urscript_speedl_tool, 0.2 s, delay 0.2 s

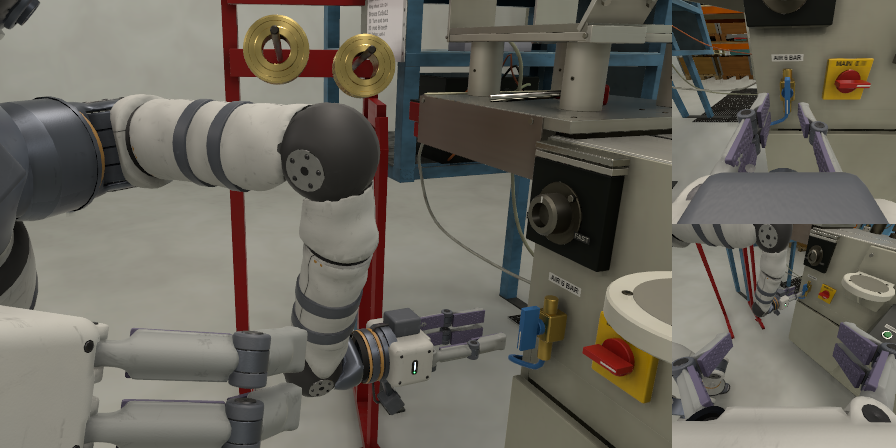R -78 157 264, 42 39 82, 91 -10 -41, 120. L 191 356 664, 93 1 37, 37 1 -93, 36. Camera 974, 0 30 95, 100 -1 0

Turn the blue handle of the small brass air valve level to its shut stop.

speedl(in_tool([0.000, 0.000, 0.000, 0.00, 0.00, 0.00]), a=5) # right
rq_move(0) # right
speedl(in_tool([0.003, -0.001, -0.001, 0.00, 0.00, 0.00]), a=5) # left
rq_move(178) # left
